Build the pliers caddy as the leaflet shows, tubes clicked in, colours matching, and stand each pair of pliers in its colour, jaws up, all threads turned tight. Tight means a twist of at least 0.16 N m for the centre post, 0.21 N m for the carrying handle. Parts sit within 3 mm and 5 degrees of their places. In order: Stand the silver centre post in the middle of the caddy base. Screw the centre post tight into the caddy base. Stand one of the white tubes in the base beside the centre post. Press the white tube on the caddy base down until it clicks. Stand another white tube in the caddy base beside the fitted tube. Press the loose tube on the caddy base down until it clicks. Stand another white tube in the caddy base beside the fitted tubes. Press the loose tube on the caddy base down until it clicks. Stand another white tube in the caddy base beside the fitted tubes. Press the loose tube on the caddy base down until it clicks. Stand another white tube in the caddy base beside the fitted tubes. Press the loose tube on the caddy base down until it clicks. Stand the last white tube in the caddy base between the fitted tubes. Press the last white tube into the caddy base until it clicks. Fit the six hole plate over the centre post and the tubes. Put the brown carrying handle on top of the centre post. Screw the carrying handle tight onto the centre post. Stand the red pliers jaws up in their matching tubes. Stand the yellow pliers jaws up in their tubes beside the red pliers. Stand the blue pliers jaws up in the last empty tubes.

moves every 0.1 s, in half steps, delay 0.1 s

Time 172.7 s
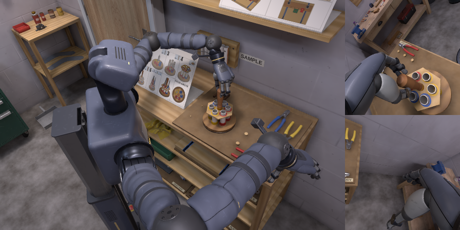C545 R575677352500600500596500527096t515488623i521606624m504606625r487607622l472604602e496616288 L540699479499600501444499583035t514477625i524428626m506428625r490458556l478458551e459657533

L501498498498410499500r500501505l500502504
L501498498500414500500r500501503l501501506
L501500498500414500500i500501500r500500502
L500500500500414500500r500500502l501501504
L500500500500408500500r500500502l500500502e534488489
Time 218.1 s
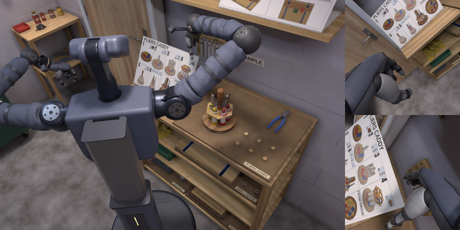C545 R509677535500600500493500600082t515488623i517606624m504565614r485572618l473584609e555616445 L354690504500600500424500435020t515478625i515428625m506456574r490460566l479461559e297659423

Ri498500500m502478461r505468448l506454454
Rr502494469l504483458
Rr500500489l501499481
Rm500500498l500502495
R504496497t500506501i500494501r500500499l501501497
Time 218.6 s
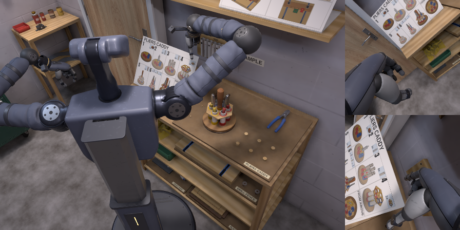C545 R509677535500600500493500600071t515488623i515605624m506543575r490540567l478538562e555616445 L354690504500600500424500435020t515478625i515428625m506456574r490460566l479461559e297659423

R514488493500498500500t500512501i500489501r500500499
R528488487501494498500t500513501i500488501
R548506478500492496500t500513500i500486500
R566526471500490496500t500512500i500486500
R581538463500488496500t500513500i500487500
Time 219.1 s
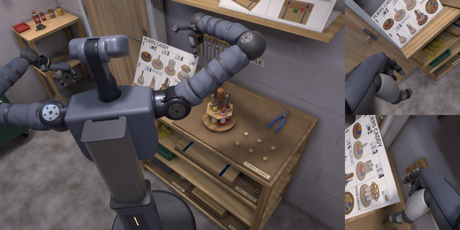C545 R517676532502600500488500599046t515504624i515588625m506544575r490540566l479539560e563625437 L354690504500600500424500435020t515478625i515428625m506456574r490460566l479461559e297659423

R585540460501486494500t500513500i500488500e550596444
R580540462501486494500t500511500i500495500e528558440
R577538463501486494500t500502500i500496500e510520436
R580538462501486494500t500502500i500497500e502504430
R585540460501486494500t500502500i500496500e496496434
